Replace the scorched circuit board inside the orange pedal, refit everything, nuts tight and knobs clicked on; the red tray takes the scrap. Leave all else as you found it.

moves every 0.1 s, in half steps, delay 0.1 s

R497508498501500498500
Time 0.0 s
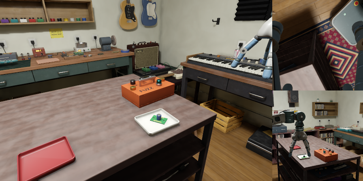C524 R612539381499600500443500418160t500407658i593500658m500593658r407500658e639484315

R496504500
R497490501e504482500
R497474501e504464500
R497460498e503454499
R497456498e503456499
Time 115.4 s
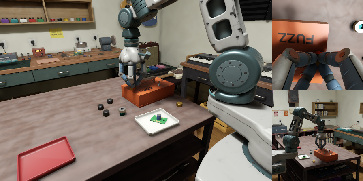C524 R496563412500600500401500510010t500486657i514500658m500515657r485500658e547472369

R500502500500624500500
R500504500500622500500
R500504500500622500500
R500502500500624500500
R500500500500624500500
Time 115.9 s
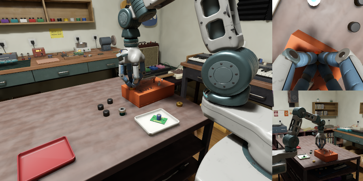C524 R495563412500600500476500597009t500486657i514500658m500514657r485500658e544471366

R500502500500624500500
R500504500500624500500
R500504500500624500500
R501502498500624500500
R501502498500624500500
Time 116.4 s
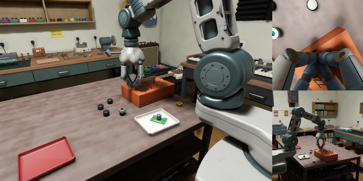C524 R495563412500600500577500564009t500486657i514500658m500514657r485500658e541471363

R500502500501622498500
R499502502501622498500
R500502500500620500500e492502490
R500510500500598500500
R500516500500562500500
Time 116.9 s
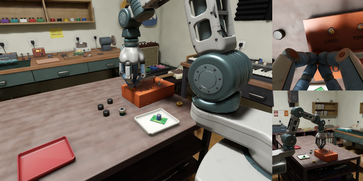C524 R496563412500600500592500461009t500486657i514500658m500514657r485500658e538471360

R498514499500488500500
R500510500500418500500
R500510500500380500500
R500510500500372500500
R500510500500372500500
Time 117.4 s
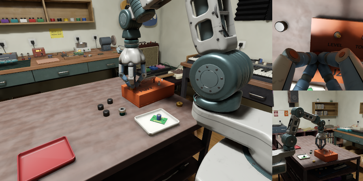C524 R496564412500600500600500503009t500486657i514500657m500514657r486500658e538471361

R500510500500374500500
R500510500500374500500
R500510500498372499500t500499500
R500510500498372499500t500499501
R501510498500372500500
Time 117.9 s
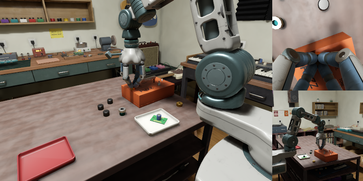C524 R495564412500600500541500591009t500486657i514500657m500514657r486500658e541471364

R501510498500374500500e516502516
R501510498500374500500r501500500e515504518
R500510500498372499500t500498501
R500510500500372500500
R500510500500374500500m500499501
